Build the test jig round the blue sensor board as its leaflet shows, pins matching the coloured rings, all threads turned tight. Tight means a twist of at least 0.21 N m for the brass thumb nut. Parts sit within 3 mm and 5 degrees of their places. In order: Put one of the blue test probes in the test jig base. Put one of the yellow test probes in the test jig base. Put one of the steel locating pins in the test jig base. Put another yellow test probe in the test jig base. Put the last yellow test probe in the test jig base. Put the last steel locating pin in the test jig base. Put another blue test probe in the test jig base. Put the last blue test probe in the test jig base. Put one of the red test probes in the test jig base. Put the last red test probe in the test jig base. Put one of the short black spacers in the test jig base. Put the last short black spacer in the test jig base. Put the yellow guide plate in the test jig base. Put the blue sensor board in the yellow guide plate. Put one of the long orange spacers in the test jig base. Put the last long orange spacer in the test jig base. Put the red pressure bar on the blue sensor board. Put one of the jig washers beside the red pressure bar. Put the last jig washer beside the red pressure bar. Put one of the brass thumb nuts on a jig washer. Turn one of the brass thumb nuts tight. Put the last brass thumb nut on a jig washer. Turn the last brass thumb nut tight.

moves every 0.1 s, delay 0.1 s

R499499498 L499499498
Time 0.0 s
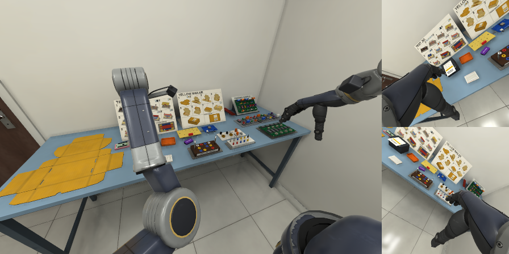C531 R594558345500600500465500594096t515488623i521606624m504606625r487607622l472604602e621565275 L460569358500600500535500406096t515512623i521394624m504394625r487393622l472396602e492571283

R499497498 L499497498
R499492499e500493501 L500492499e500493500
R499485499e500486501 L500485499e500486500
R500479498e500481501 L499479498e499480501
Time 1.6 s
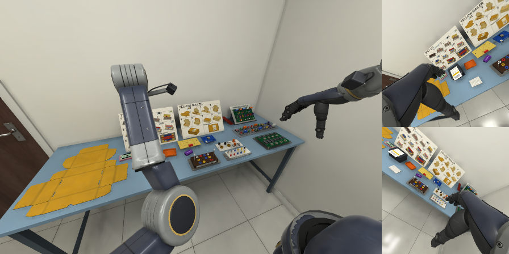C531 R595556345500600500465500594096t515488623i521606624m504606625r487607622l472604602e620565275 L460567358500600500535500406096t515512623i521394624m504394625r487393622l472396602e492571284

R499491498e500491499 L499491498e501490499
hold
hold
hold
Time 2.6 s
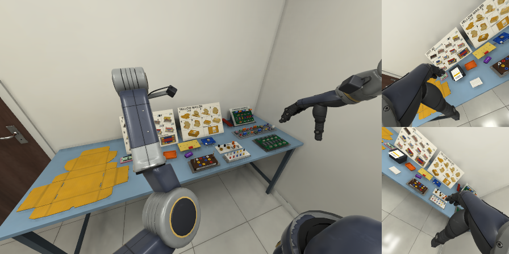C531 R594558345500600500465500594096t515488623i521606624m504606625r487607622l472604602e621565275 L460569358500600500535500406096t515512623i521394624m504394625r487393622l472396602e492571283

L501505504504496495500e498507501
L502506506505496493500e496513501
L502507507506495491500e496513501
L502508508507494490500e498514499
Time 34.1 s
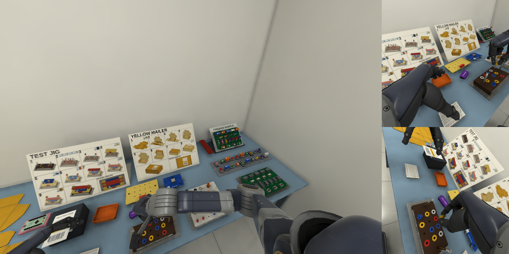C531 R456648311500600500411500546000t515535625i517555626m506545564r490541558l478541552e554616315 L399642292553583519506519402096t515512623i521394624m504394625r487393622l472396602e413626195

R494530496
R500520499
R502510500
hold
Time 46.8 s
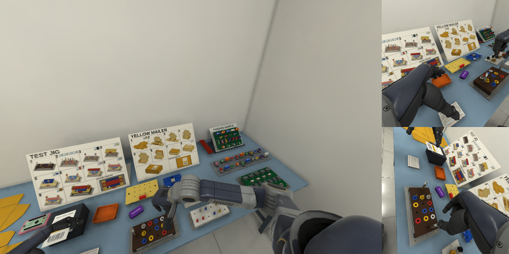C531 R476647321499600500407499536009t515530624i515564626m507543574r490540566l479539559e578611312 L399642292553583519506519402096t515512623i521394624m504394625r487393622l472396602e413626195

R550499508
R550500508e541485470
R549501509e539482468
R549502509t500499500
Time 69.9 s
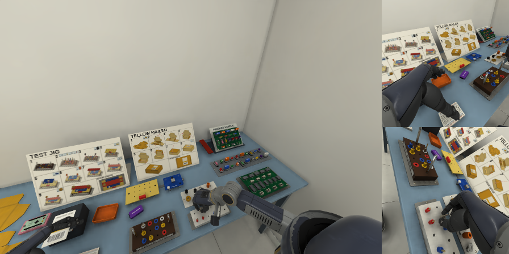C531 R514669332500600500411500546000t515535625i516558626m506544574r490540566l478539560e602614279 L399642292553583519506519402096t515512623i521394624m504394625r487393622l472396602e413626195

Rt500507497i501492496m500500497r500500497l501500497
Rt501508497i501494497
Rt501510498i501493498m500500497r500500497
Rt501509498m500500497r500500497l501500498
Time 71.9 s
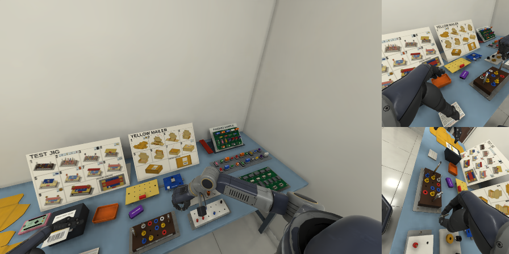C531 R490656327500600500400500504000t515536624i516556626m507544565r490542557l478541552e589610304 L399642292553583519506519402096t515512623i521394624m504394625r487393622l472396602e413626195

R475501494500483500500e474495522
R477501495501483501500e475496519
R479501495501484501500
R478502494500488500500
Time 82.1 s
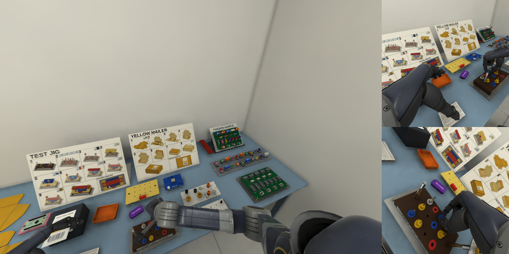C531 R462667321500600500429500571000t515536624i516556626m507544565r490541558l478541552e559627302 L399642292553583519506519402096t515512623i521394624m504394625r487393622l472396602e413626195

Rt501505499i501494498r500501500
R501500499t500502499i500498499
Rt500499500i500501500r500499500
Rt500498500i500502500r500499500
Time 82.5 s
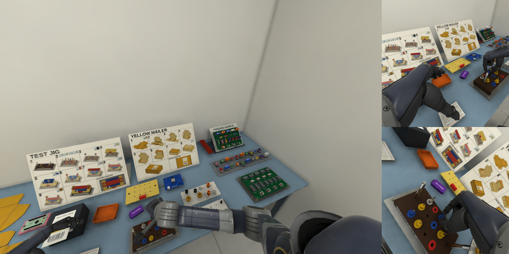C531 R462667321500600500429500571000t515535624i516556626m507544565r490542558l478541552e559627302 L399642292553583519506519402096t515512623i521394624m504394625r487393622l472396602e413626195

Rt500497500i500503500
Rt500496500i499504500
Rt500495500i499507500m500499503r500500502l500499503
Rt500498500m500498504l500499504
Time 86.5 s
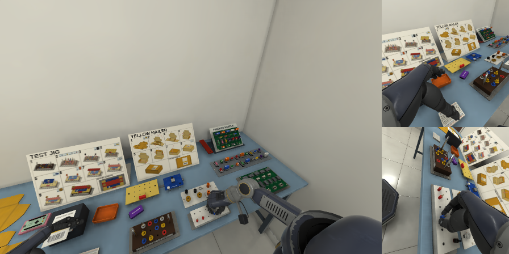C531 R531669330500600500401500516001t515534625i516557626m506543574r490540566l479539559e609608272 L399642292553583519506519402096t515512623i521394624m504394625r487393622l472396602e413626195

Rt501509497i501492496m500500497r500500497l500501498
Rl501500497
Rt501509497i502491497m500500497r500500497l501501497
Ri501491498m500500497r500500497l501501498
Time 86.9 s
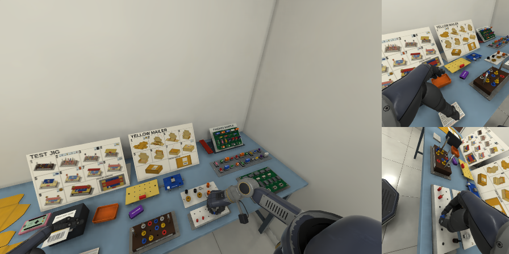C531 R531669330500600500401500515000t515536624i516556625m506543572r490540564l479539557e609608273 L399642292553583519506519402096t515512623i521394624m504394625r487393622l472396602e413626195

R501498499m500500497r500500497l500500498
R501493499t500508498m500500497r500500497l500500498
R500487499
R500484499m500500497r500501498l500501498
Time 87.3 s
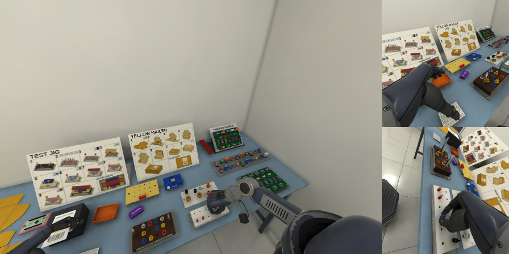C531 R531668330500600500401500515000t515536624i516556626m506544568r490540561l479540555e609608272 L399642292553583519506519402096t515512623i521394624m504394625r487393622l472396602e413626195

R500481499
R496474498e506489507
R490468497m500501498r500501499l500501499e505487512
R479466494500501500500e501490518
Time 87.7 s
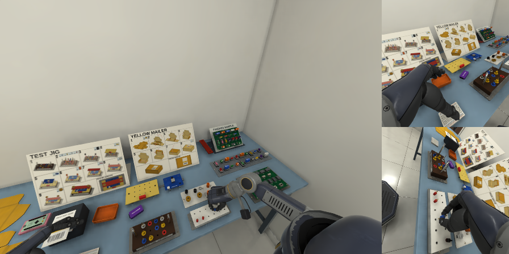C531 R530659329500600500401500515000t515536625i516556626m506544566r490541559l478541553e611604274 L399642292553583519506519402096t515512623i521394624m504394625r487393622l472396602e413626195

R468467492500503500500
R459474490500506500500t501509498i502491497r499501499
R453483488500508500500
R451490488500509501500
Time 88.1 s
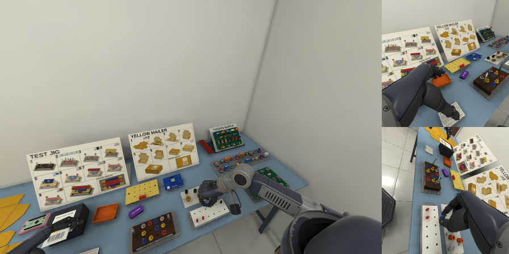C531 R517645326501600500402500520000t515536625i516556626m506545564r490542558l478541552e609602285 L399642292553583519506519402096t515512623i521394624m504394625r487393622l472396602e413626195

R450494488500509501500
R450497487500508500500
R450499487500507500500
R450501488500508501500
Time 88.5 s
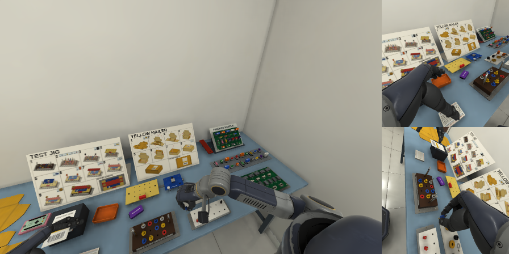C531 R495643321501600500405501532000t515536625i517556626m506545564r490542557l478541552e594608301 L399642292553583519506519402096t515512623i521394624m504394625r487393622l472396602e413626195

R451503488500508501500e449513525
R454512488500507500500e452511518
R460522490500506500500e459514507
R472531492500504501500e475515496
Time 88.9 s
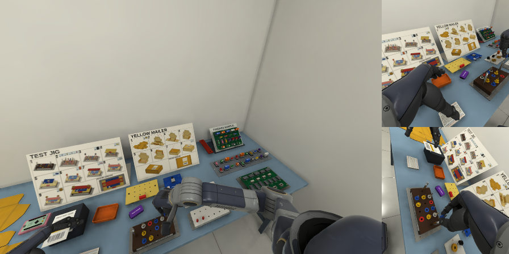C531 R473645316501600500410501543000t515536625i517556626m506545564r490542557l478541552e572614312 L399642292553583519506519402096t515512623i521394624m504394625r487393622l472396602e413626195

R485535495e490514490
R495530497e499510490
R500521499
R501510500
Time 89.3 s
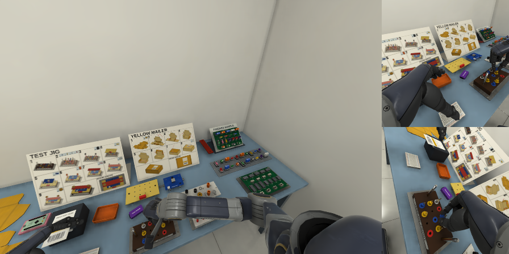C531 R464659314500600499411501546000t515536625i517556626m506545564r490542557l478541552e565620309 L399642292553583519506519402096t515512623i521394624m504394625r487393622l472396602e413626195

Rt502509497
hold
hold
hold
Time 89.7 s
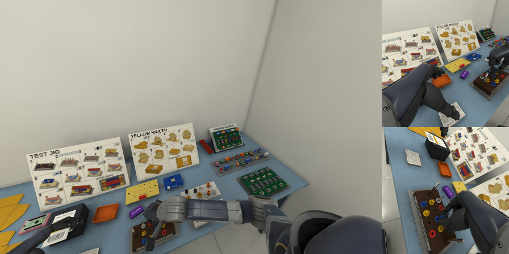C531 R464662314500600499411500546000t515536625i517556626m506545564r490542557l478541552e566621308 L399642292553583519506519402096t515512623i521394624m504394625r487393622l472396602e413626195

hold
R502500500
hold
hold
hold
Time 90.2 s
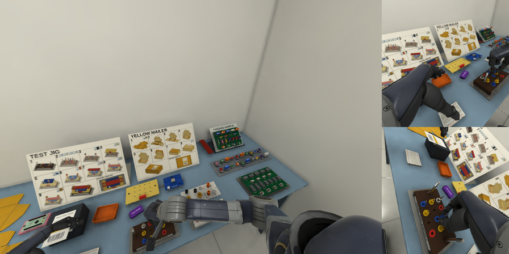C531 R464662314500600499411500546000t516536625i517556626m506545564r490542557l478541552e566621308 L399642292553583519506519402096t515512623i521394624m504394625r487393622l472396602e413626195

R501502499
R501505499
R501507500
R501508500
R501508499
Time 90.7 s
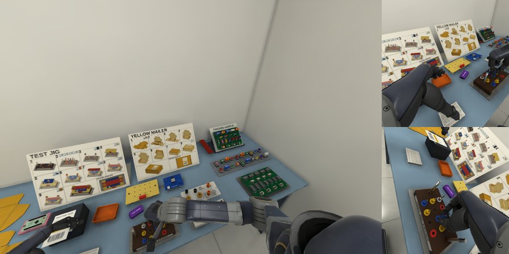C531 R464664314500600500411500546000t516536625i517556626m506545564r490542557l478541552e566621307 L399642292553583519506519402096t515512623i521394624m504394625r487393622l472396602e413626195

R502507498
R502505499
hold
hold
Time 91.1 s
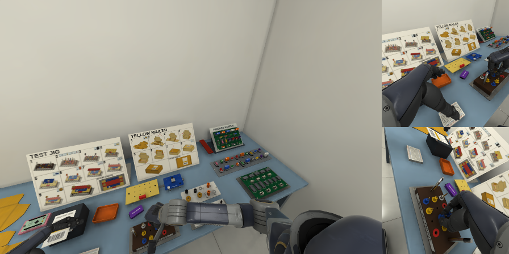C531 R465667314500600499411500546000t516536625i517556626m506545564r490542557l478541552e567622306 L399642292553583519506519402096t515512623i521394624m504394625r487393622l472396602e413626195

R501499499
Rt501506498i500493497
Rt500502499i500498499
R501500500t500499500i500501500
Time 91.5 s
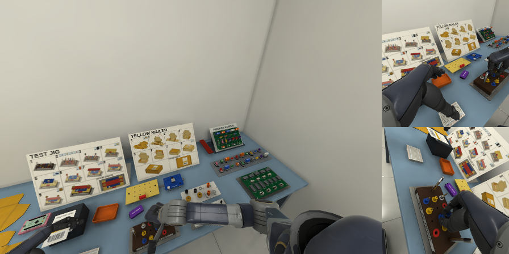C531 R465667314500600500411500546000t516536625i517556626m506545564r490542557l478541552e567622306 L399642292553583519506519402096t515512623i521394624m504394625r487393622l472396602e413626195

Rt500498500i501502500
Rt500497500i500503500
Rt500496500i500504500
Rt500495500i499507500m500501503r500498503l500499502
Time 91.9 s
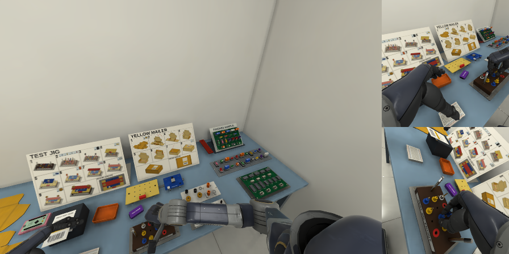C531 R465667314500600499411500546003t515533625i517558626m506545564r490542557l478541552e567622306 L399642292553583519506519402096t515512623i521394624m504394625r487393622l472396602e413626195

Rt500497500i499505500m500501504r501497504l501497503
Rt500499500m500499507r500499506l500499503
Rl500500502
R501498499m500500503r500501503l500500502
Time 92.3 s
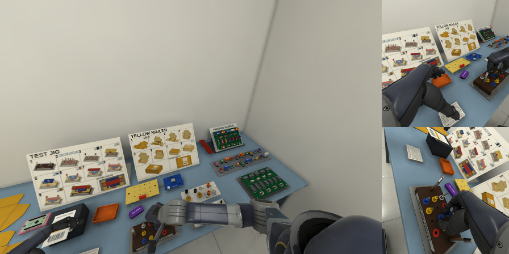C531 R465667314500600499411500546010t515529625i516564626m506545569r490540562l478539555e567622306 L399642292553583519506519402096t515512623i521394624m504394625r487393622l472396602e413626195

R501491499m500500502r500500502
R501483499m500500502r500500502l501500502
R504475500
R509469500m500500502l500500502e504489510
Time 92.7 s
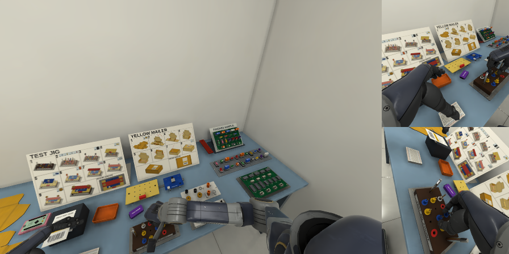C531 R465663314500600500411500546010t515529625i516564626m507544573r490540565l478539557e566622307 L399642292553583519506519402096t515512623i521394624m504394625r487393622l472396602e413626195

R521467502e515487508
R533470504l500500501e527487501
R542479506l501500501
R547488506
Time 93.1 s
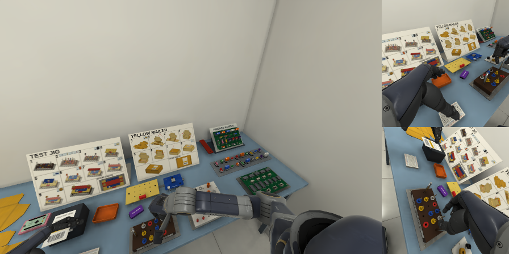C531 R473650315500600500411500546010t515529625i516564626m507544574r490540566l478539559e574617309 L399642292553583519506519402096t515512623i521394624m504394625r487393622l472396602e413626195

R549495507501500500500
R548501507t500499500e547483472
R547508507
R545514506
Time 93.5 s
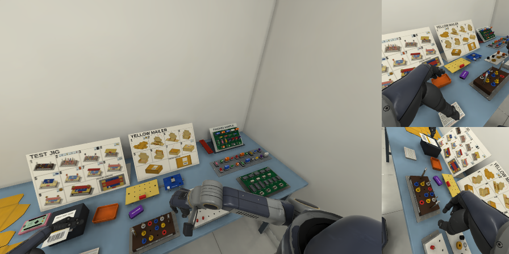C531 R494647319499600501411499546010t515529625i516564626m507544574r490540566l479539560e594611298 L399642292553583519506519402096t515512623i521394624m504394625r487393622l472396602e413626195

R535521505
R524527503
R512524501
R504518501
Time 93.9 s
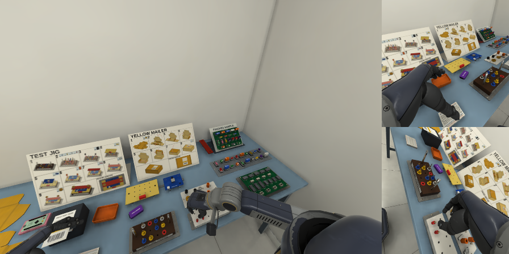C531 R509656321499600501411499546011t515528625i516564626m507544574r490540566l479539560e607605285 L398642292553583519506519402096t515512623i521394624m504394625r487393622l472396602e413626195

R501510500
hold
hold
hold
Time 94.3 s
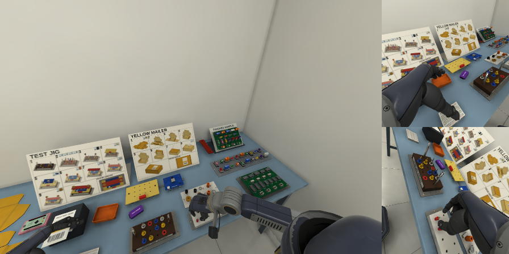C531 R510661322500600501411500546011t515528625i516564626m507544574r490540566l479539560e607606283 L399642292553583519506519402096t515512623i521394624m504394625r487393622l472396602e413626195

hold
hold
R499500499
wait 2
R501499499
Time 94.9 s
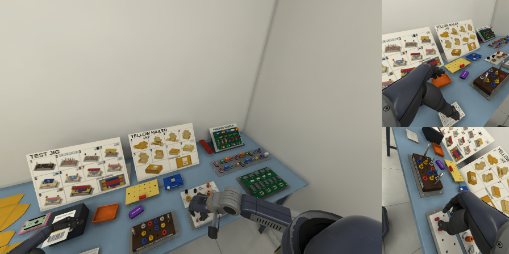C531 R510661321500600501411500546011t515528625i516564626m507544574r490540566l479539560e607606283 L399642292553583519506519402096t515512623i521394624m504394625r487393622l472396602e413626195

hold
R501501499
R500508499
R500516500t500505500i500494500
R501517500499499499500t500506500i500493500
R501515499t500506500i501492500
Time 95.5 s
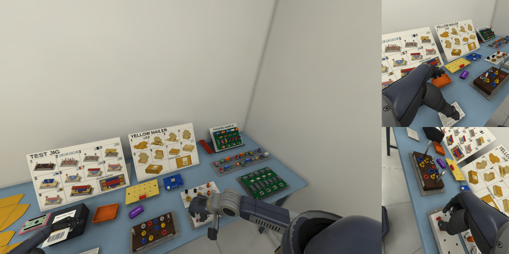C531 R510665322500600501411500546009t515529625i516563626m507544574r490540566l479539560e606608283 L399642292553583519506519402096t515512623i521394624m504394625r487393622l472396602e413626195

R500508499500500500500t500506499i501492499
Rt500505500i501493499
R501500499t500503499i500495499
Rt501508497i501492497m500500497r500500498l500500498
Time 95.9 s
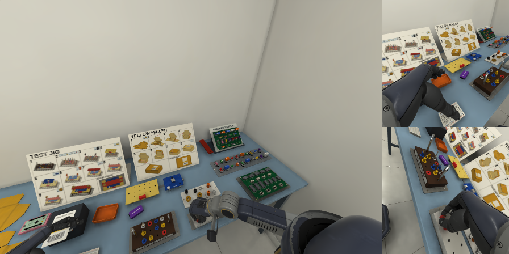C531 R510669322501600500411501546000t515534625i516556626m507544574r490540566l479539560e605608283 L399642292553583519506519402096t515512623i521394624m504394625r487393622l472396602e413626195

Rr500500497
Rm500500497l501500497
Ri501492497m500500497r500500497
Rm500500497r500500497l501500498
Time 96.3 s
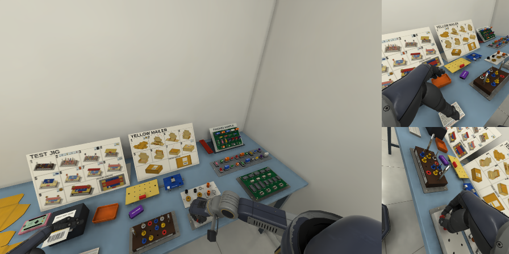C531 R510669322501600500411501546000t515535624i516555626m507544572r490540563l479539557e606608283 L399642292553583519506519402096t515512623i521394624m504394625r487393622l472396602e413626195

R500498499m500500497l500500498
R500493499m500500497r500500497l500500498
R500487499
R501484499m500500497r500501498l500501498
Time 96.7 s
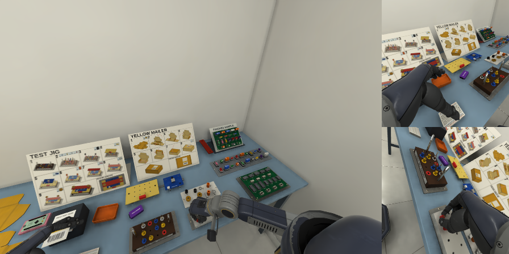C531 R510668322501600500411501546000t515535624i516555626m507544568r490540560l479540555e606608283 L399642292553583519506519402096t515512623i521394624m504394625r487393622l472396602e413626195

R500481500
R497475499
R492468499r500501499l500501499
R481464498500501500500
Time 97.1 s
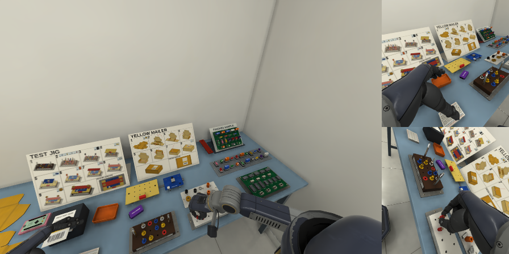C531 R509659322501600500411501546000t515535624i516555626m507544565r490541559l479540553e606606285 L399642292553583519506519402096t515512623i521394624m504394625r487393622l472396602e413626195

R470465498500503500500
R460474497500507500500
R453483496500510500500
R450491497500511500500
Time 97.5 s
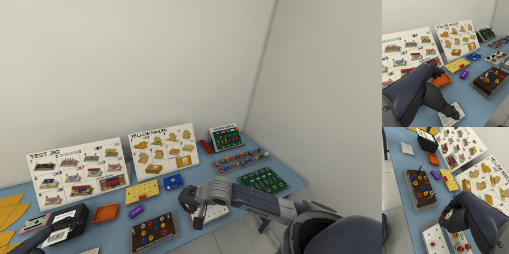C531 R497645321501600499414501550000t515535624i516555626m507544565r490542558l478541552e595610298 L399642292553583519506519402096t515512623i521394624m504394625r487393622l472396602e413626195

R449496496501510501500e442511531
R449499495501509501500e442505527
R450502495500508501500e442503520
R454512496500508500500e449504511
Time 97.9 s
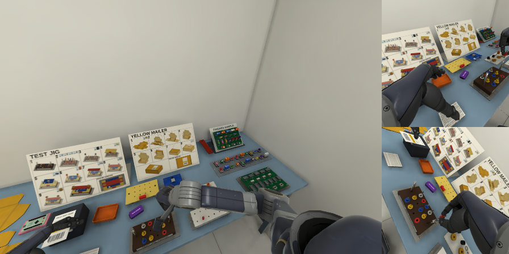C531 R474643320500600500423501563000t515535624i516555626m507544565r490542558l478541552e569616312 L399642292553583519506519402096t515512623i521394624m504394625r487393622l472396602e413626195

R460522496501507500500e459506502
R473531497501504501500e477509495
R487536498e494510491
R496530498
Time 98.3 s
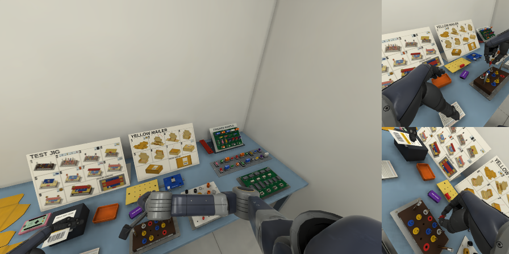C531 R457652318501600499429501571000t515535624i516555626m507544565r490542558l478541552e552618314 L399642292553583519506519402096t515512623i521394624m504394625r487393622l472396602e414626195

R500520499
R501510500
R501503499
R501500499
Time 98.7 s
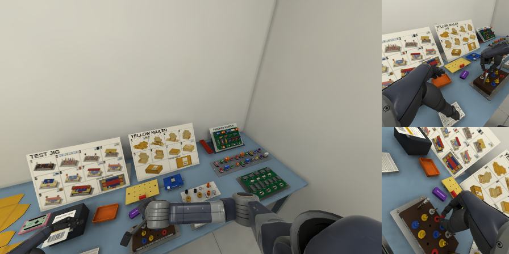C531 R455661318500600500429500571000t515535624i516555626m507544565r490542558l478541552e552621311 L399642292553583519506519402096t515512623i521394624m504394625r487393622l472396602e413626195

hold
hold
hold
R502499499
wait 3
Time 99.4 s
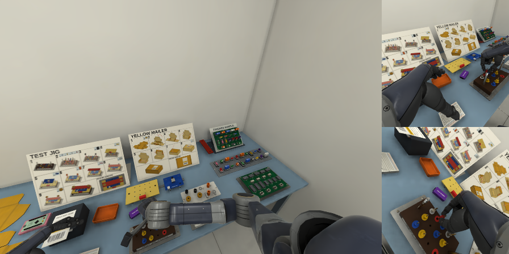C531 R456662318500600500429500571000t515535624i516555626m507544565r490542558l478541552e552621310 L399642292553583519506519402096t515512623i521394624m504394625r487393622l472396602e413626195

R501503500
R501506501
R501507500
R501507500
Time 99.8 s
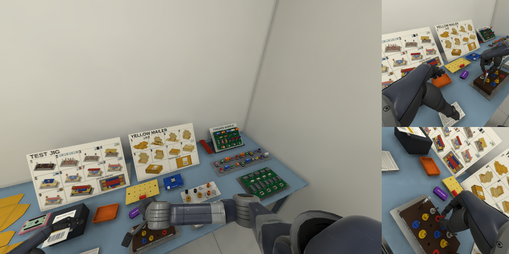C531 R456663318500600500429500571000t515535624i516555626m507544565r490542558l478541552e553622310 L399642292553583519506519402096t515512623i521394624m504394625r487393622l472396602e413626195

R501508500
R501508499
R502505499
hold
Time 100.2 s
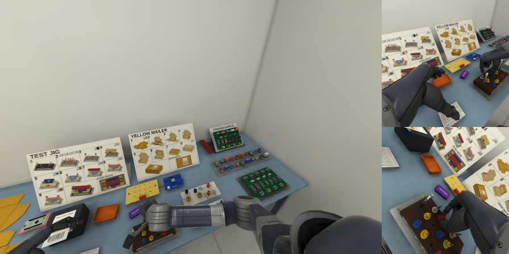C531 R456667318500600500429500571000t515535624i516555626m507544565r490542558l478541552e553623309 L399642292553583519506519402096t515512623i521394624m504394625r487393622l472396602e413626195

hold
hold
Rt500504499i500496499
Rt500501500i500499500
R501500500t500498500i500501500
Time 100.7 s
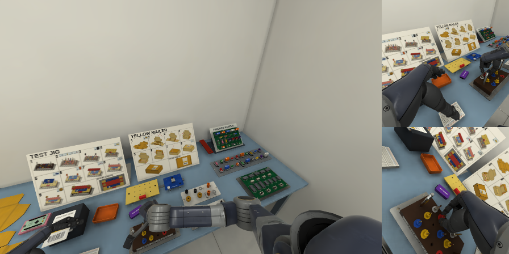C531 R456667318500600500429500571000t515535624i516556626m507544565r490542558l478541552e553623308 L399642292553583519506519402096t515512623i521394624m504394625r487393622l472396602e413626195

Rt500497500i500502500
Rt500496500i499504500
Rt500495500i499508500m500500502r500500502l500500502
Rt500497500i499506499m500501504r500499504l500499504
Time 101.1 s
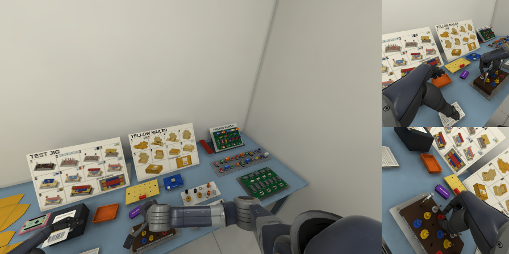C531 R456667319500600500429500571004t515532624i516558626m507544565r490542558l478541552e553623308 L399642292553583519506519402096t515512623i521394624m504394625r487393622l472396602e413626195

Rt500499500m500500504
Rt500501500m499500504r500500504l501498505
R501499499r500501503
R501494499m500500502r500500502
